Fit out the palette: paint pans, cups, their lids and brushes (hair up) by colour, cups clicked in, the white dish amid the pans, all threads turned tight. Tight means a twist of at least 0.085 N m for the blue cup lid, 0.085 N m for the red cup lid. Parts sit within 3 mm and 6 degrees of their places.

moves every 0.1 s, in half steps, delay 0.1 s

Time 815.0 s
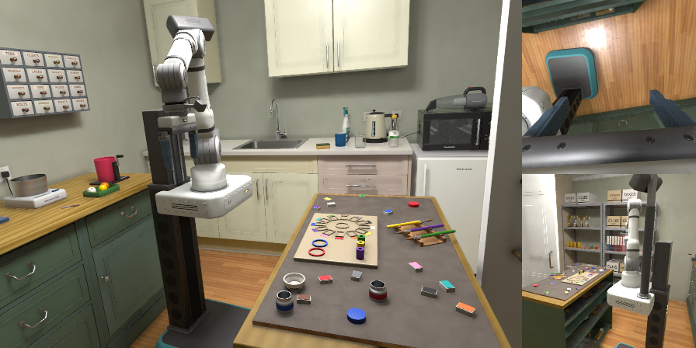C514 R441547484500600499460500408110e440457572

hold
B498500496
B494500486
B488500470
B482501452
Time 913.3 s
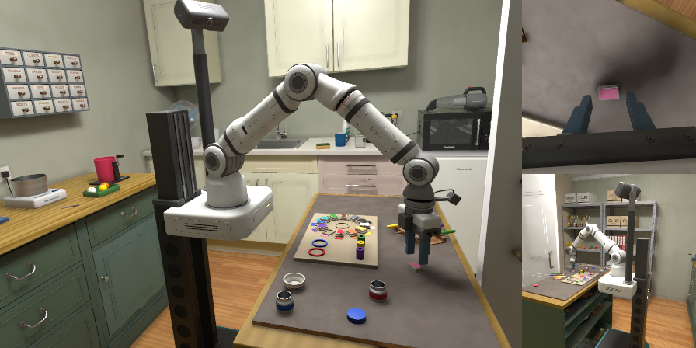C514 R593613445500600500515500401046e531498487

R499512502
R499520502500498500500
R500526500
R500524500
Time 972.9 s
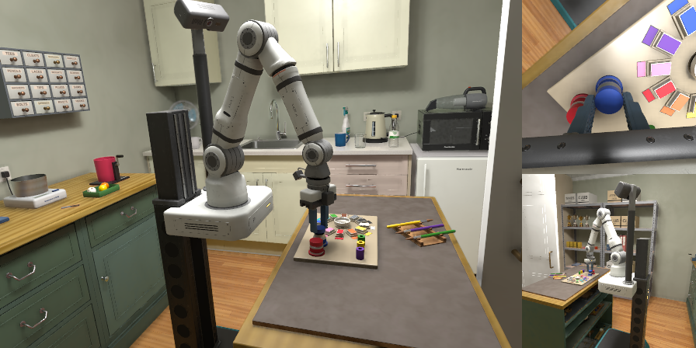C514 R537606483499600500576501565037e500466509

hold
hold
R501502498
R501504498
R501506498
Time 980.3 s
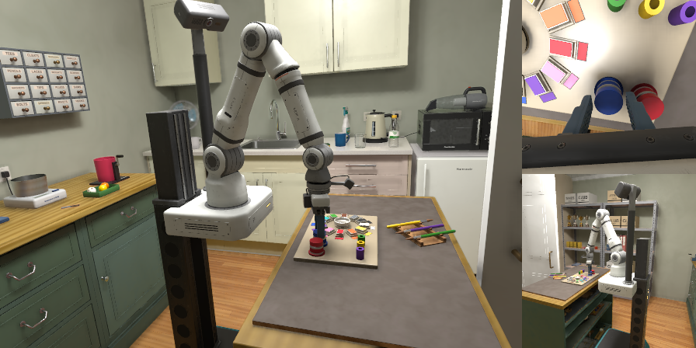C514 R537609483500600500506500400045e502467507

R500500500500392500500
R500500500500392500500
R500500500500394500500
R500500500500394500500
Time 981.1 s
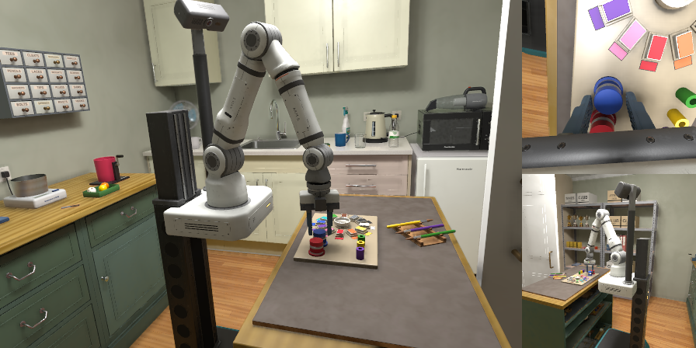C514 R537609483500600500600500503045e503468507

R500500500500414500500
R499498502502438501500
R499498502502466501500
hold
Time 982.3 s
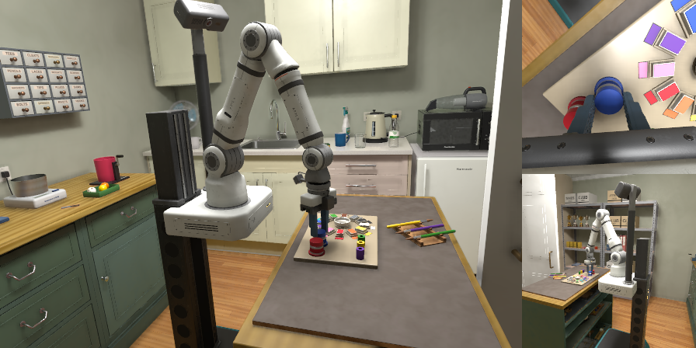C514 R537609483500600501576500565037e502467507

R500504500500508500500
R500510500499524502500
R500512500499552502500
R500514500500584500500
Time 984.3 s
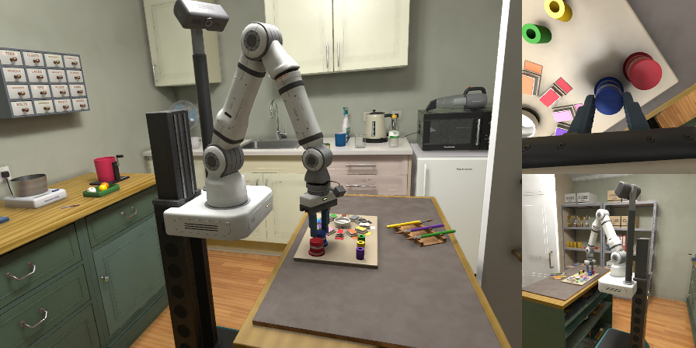C514 R537609483500600500415500448037e503468507

R500512500502578501500
R500512500502564501500
R500512500500552500500
R500512500500540500500
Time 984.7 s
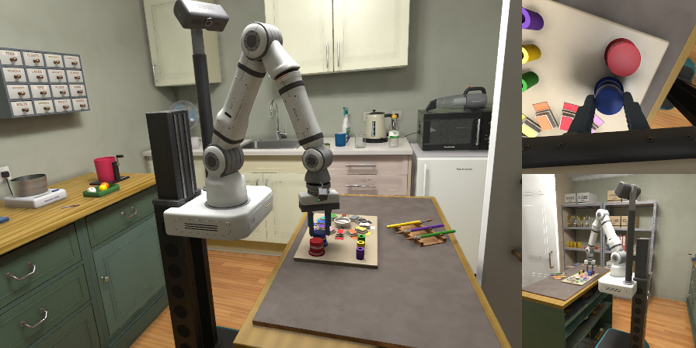C514 R537609483500600500400500498037e503468506

R500512500500526500500
R500510500500514500500
hold
hold
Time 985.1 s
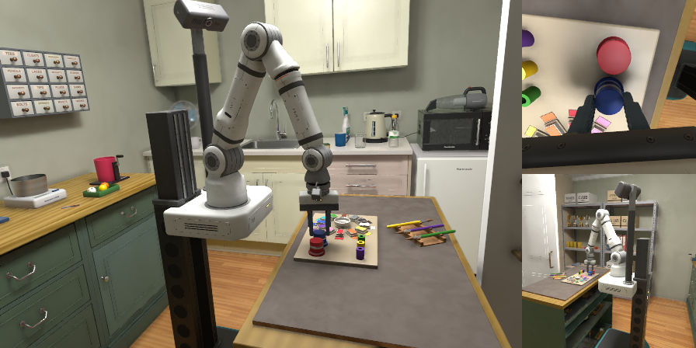C514 R537610483500600500401500513037e503468507

R500510500500516500500
R500512500499530502500
R500510500499526502500
hold
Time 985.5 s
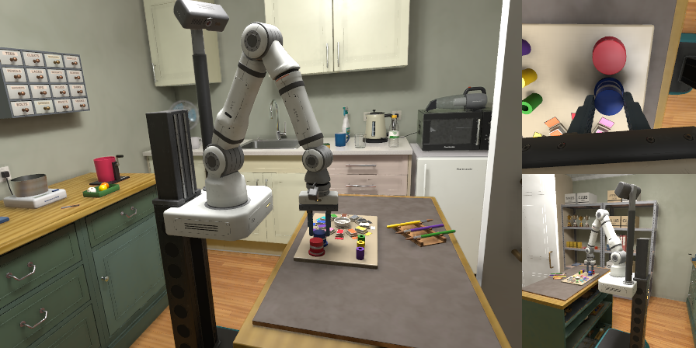C514 R537610483500600499403500525038e503468507

hold
R500504500
R500502500502502501510
R500500500502500501507
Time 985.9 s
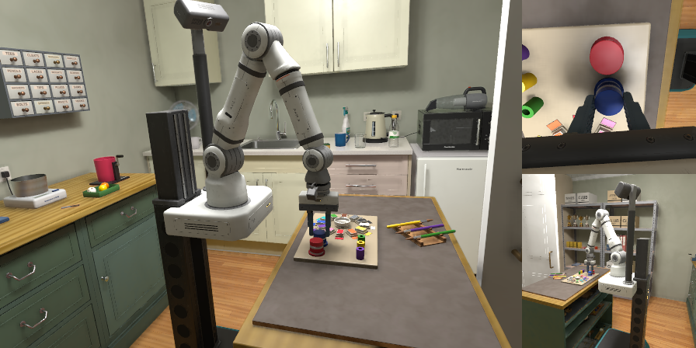C514 R537610483500600500404500527037e503468507

R500500500500500500500
hold
R499498502
R500484500
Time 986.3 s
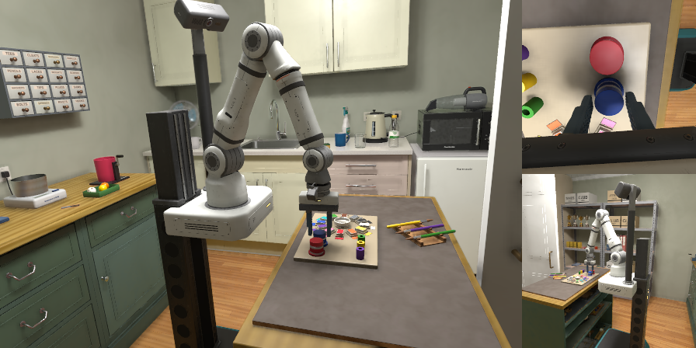C514 R537610483500600500404500527044e503468506

R503466504501502498500
R511442519505506498500
R523430538508510497476
R539446562513518495500
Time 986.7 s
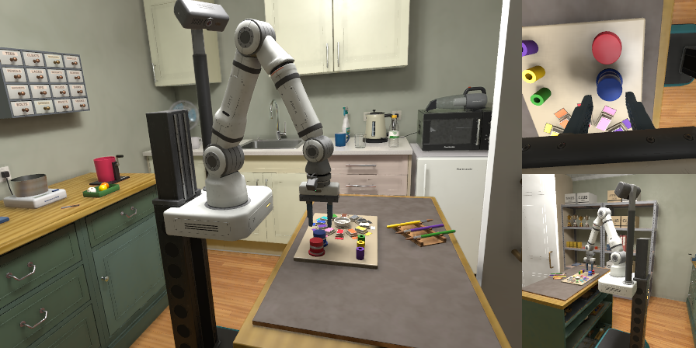C514 R539601485501600502405500530044e498465511

R550472579519526494500
R558490585522530491500
R564498583521530488500
R566500579520530487500
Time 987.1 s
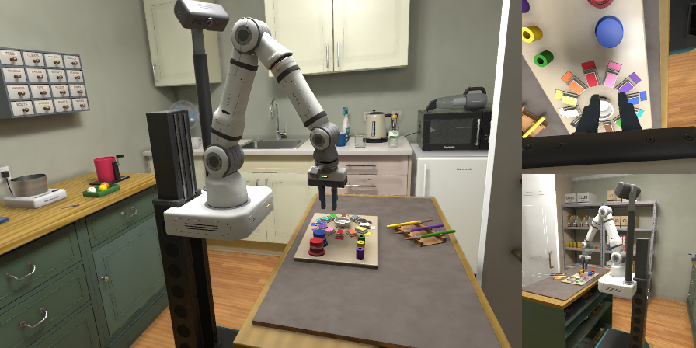C514 R550595501507599514412500547020e495462518

R572500576520530487500
R578500568521530486500
R585500558520530483500
R593500542518530482500
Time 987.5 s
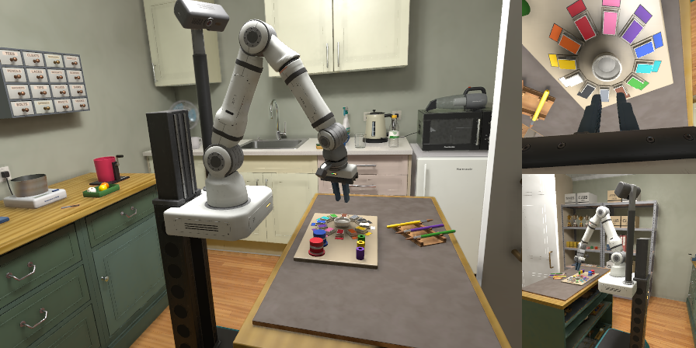C514 R565595517521595524424500565020e501464520

R597500526518530482500
R600500501516532481500
R598498477514532480500
R593498457512530479500
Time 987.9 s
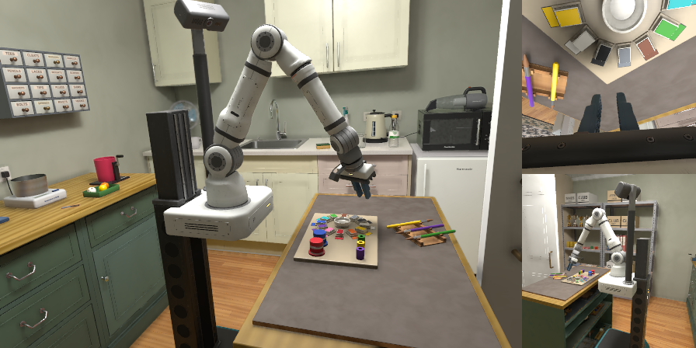C514 R585594521538588529440500580020e509467520

R587498441512530479500
R583500432511532478500
R579500430509532478500
R578506429509530478500
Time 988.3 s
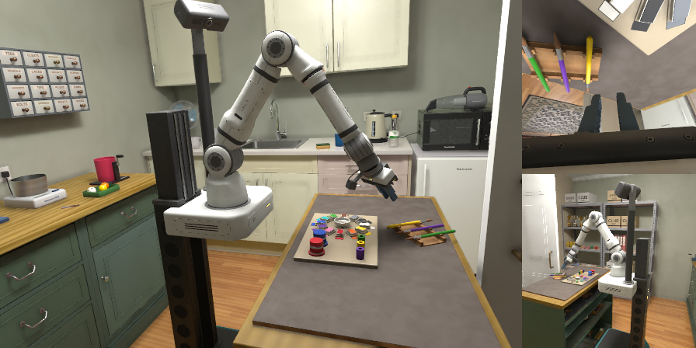C514 R603594509556578526458500591020e517473514

R575518430506530479500
R560548443504526482500
R543572459503520486500
R521570475
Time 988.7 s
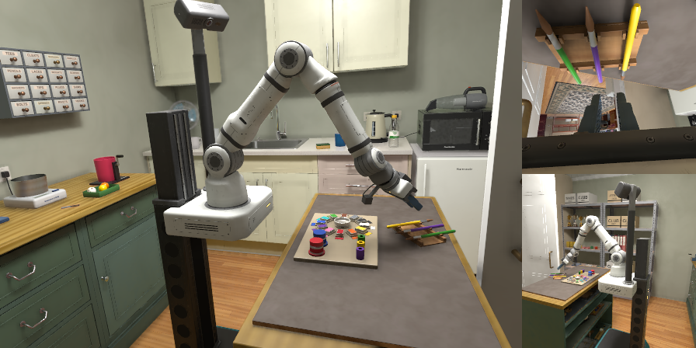C514 R617600497571569518476499597020e526481508

R507550490499504497500
R499524497
hold
hold
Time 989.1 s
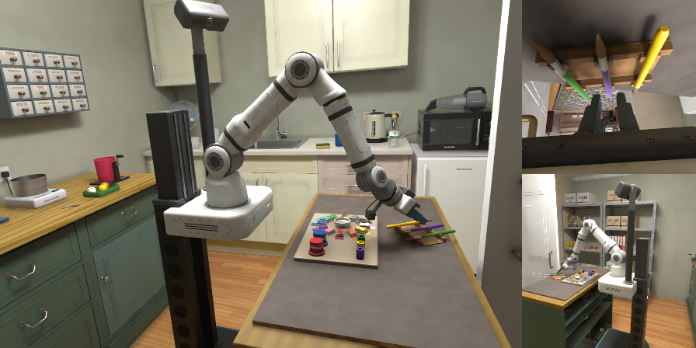C514 R619609495573567515479500598020e533489504

hold
R500508500
R500516500
R504526500
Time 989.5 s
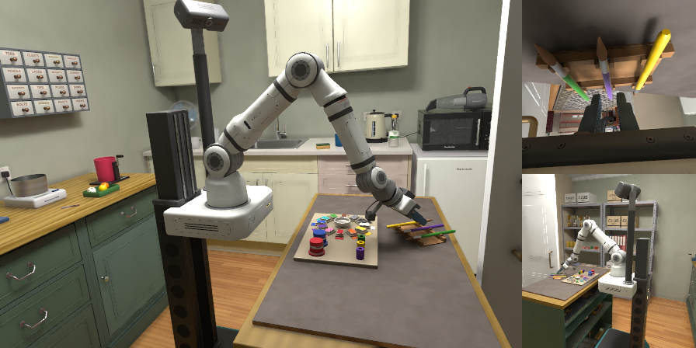C514 R619610495573567515479500598020e533490504

R506532501
R506530501
R506520501
R502510501
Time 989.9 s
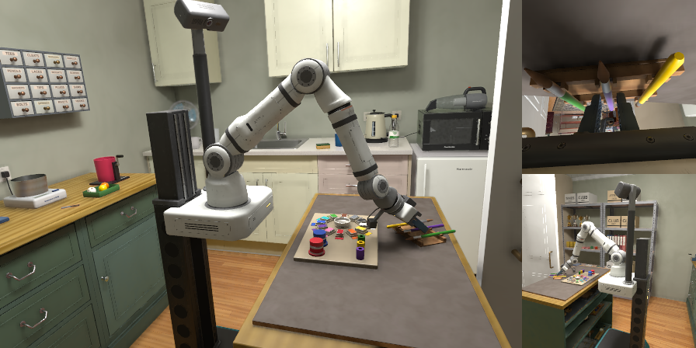C514 R621616495573567515479500598020e537495503

hold
hold
R500498500500500500487
hold
hold
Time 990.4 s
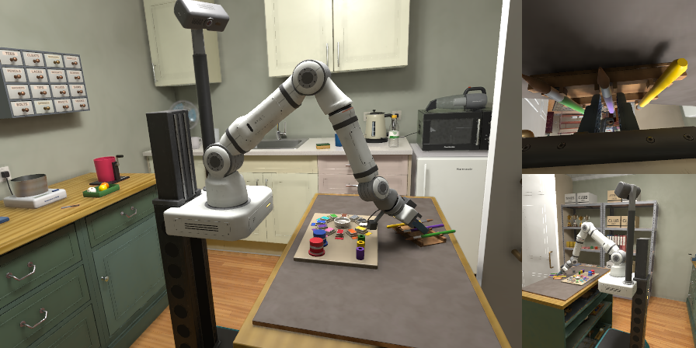C514 R621616495573567515479500598020e537495503

R500500500
hold
hold
R500500500500500500497
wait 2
R500484500
R500464500
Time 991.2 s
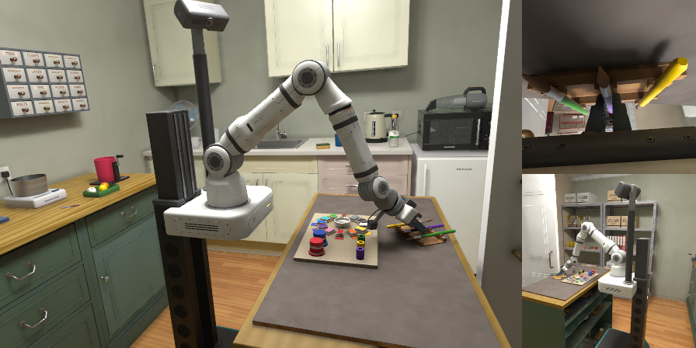C514 R621616495573567515479500598008e537495503

R499434502503494499500
R497410501504490500500
R497392501506480501500
R495388506509472504500
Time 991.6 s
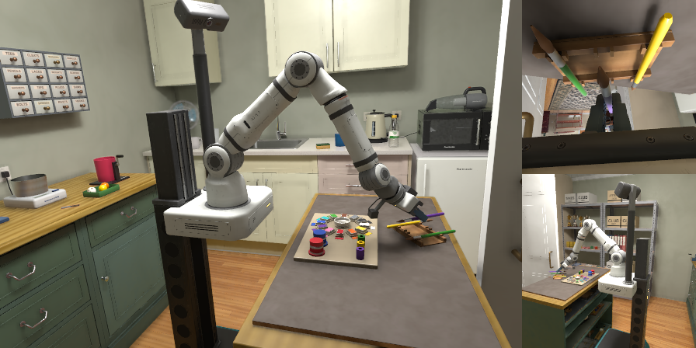C514 R621604495572566519476499597008e531488504

R492388507512464508500
R489390504510462512500
R484392501509460518500
R479392501506460523500
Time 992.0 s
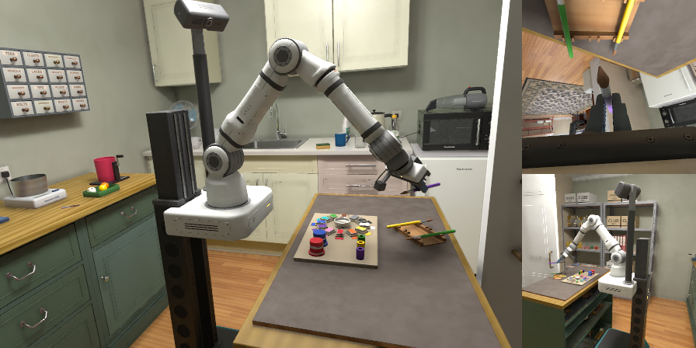C514 R619580496562568539454491588008e521479505

R472394493502462528500
R464400487498464530500
R444418470495466533500
R424438456491466536500
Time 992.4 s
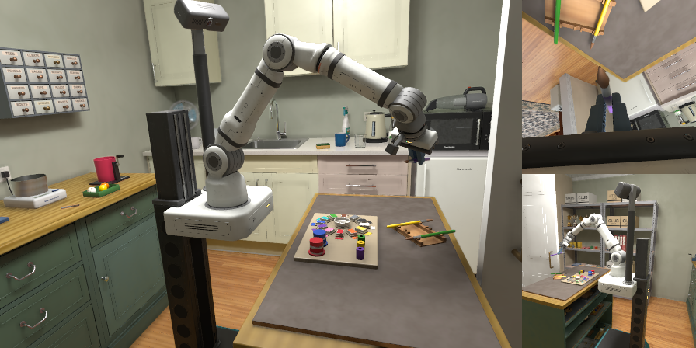C514 R614558495536576554435479573008e518477504

R409456444486468538500
R403466439479472539500
R400472435472474539500
R400472432468476538500
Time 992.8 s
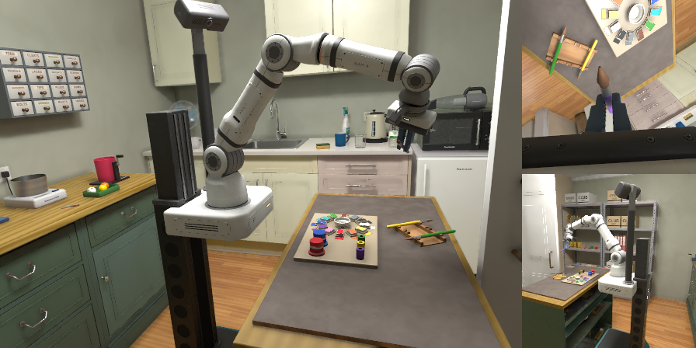C514 R596548483503587549428468561008e517477502

R400474431462478537500
R402486431456480534500
R423528444451482531500
R446576455446484529500
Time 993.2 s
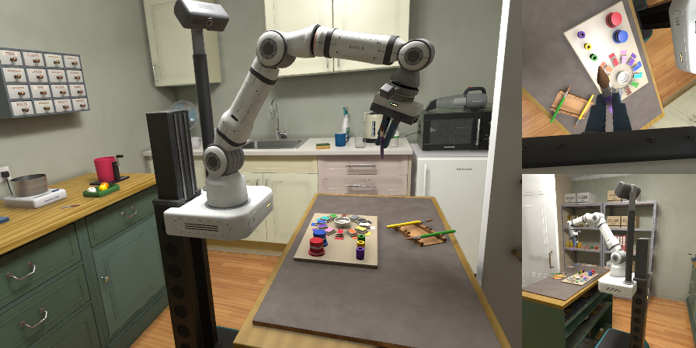C514 R575543469474594522428466560008e513474504

R469604467441486524500
R481610475439486519500
R489610481438486512500
R494610486444486506500
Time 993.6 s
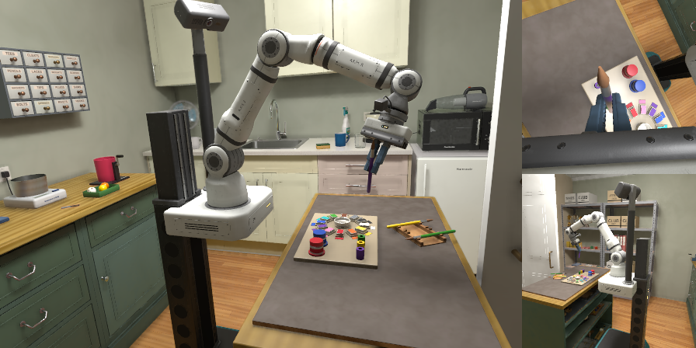C514 R567560460457588481427479565008e515473509

R497610492456490503500
R498602495470492501500
R501580498485496499500
R499552502
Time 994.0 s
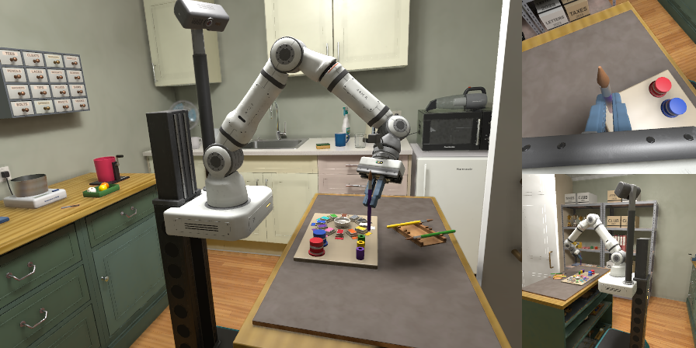C514 R566582458457575450423498564008e524479512

R499524502
hold
hold
R499500502
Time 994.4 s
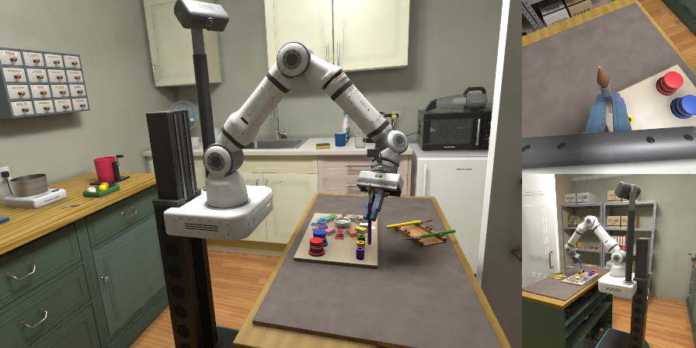C514 R566589458458575448423500564008e527482511

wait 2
R492500498
R484500496
R473500496
R469500496
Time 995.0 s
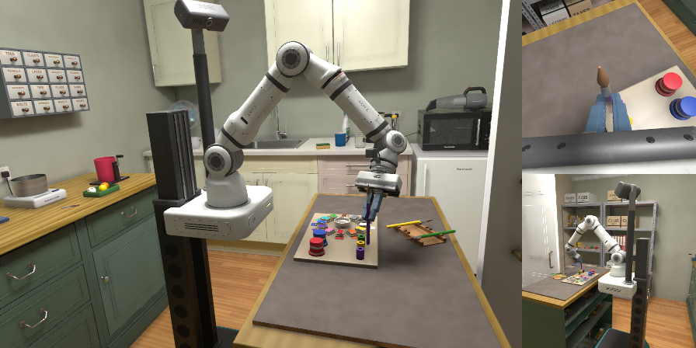C514 R564589457458575449423500563008e526481511

R475504497
R486510497
R494512499
R496512498
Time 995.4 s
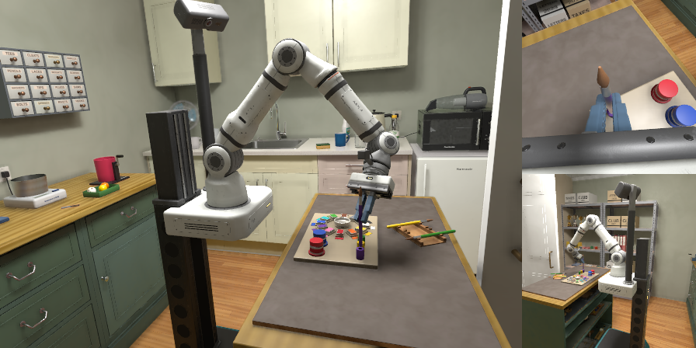C514 R560590457458575449423500564008e525480510

R498510499
R500508500
hold
R500502500
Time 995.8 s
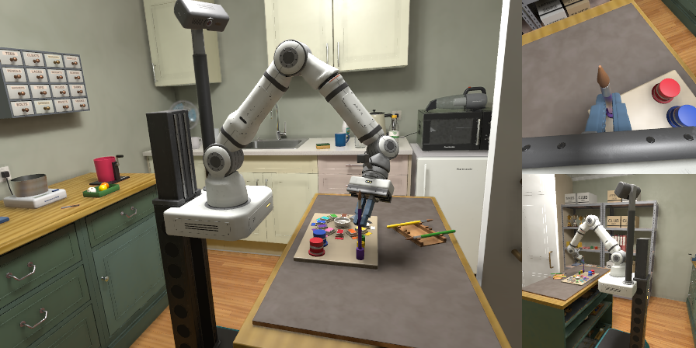C514 R559593457458575449423500564008e526481510

hold
hold
R500506500
R500514500
R500520500
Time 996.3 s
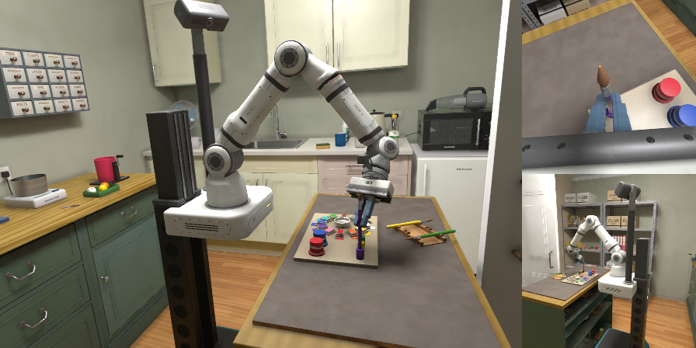C514 R559593457458575449423500564008e526481510

R499522502
R497518501
R500512500
R498508499
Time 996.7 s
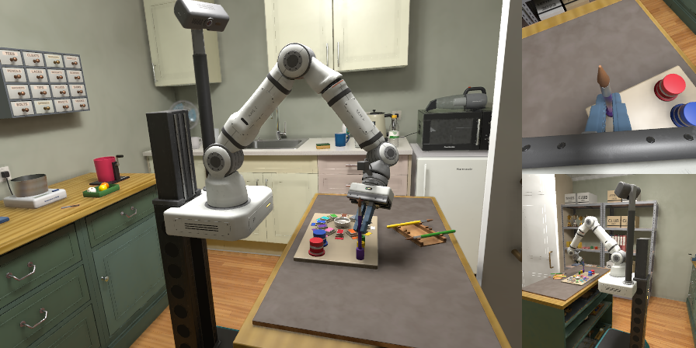C514 R560598457458575448423500563008e528483509

R500508500
hold
hold
R500502500
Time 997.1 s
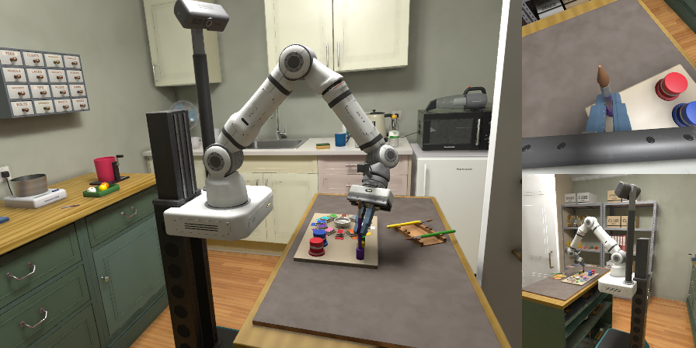C514 R560599457458574448423500564008e529484509

hold
R498500499
R498500499500500500510
hold
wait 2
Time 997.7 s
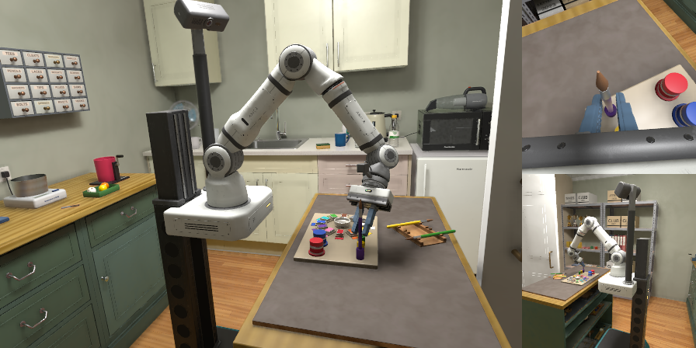C514 R559599457458574448423500564018e529484509

R501498503
R507488508
R515478519503498499500
R531476542506488496500
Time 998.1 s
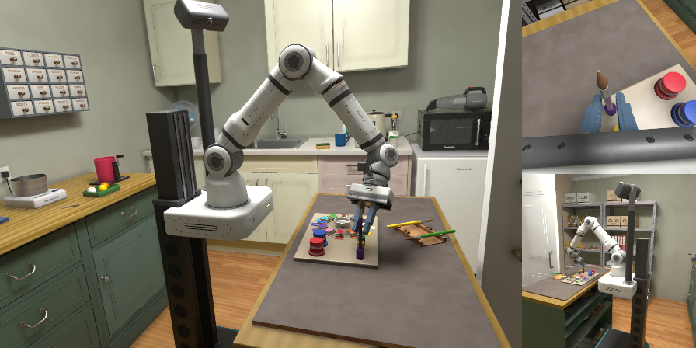C514 R560597458458574448423500563018e529483509

R542480563511474492500
R546492570520460487500
R541504561528448485500
R537510552533442487500
